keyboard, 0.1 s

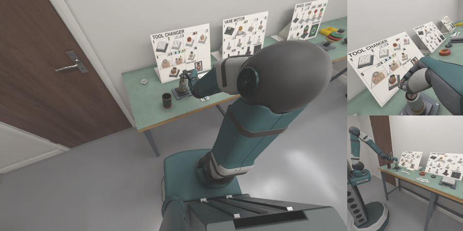R 49 477 578, -66 50 57, 65 0 76, 0, tips 15 40 124, 16 53 125, 7 45 63. Base. Camera 1483, 0 85 52, 100 0 0

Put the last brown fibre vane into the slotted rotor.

> f1 s1 k1 l2
